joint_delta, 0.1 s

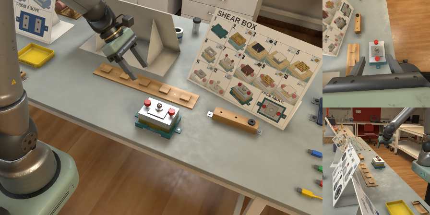R joints -4 9 -2 126 -49 58 -58, 422 -131 215, 1 -64 -77, -100 -2 0, 60. Torso joints 530. Base. Camera -204 -481 802, 63 27 -73, 43 -90 5

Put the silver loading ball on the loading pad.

R497496502496506510496500
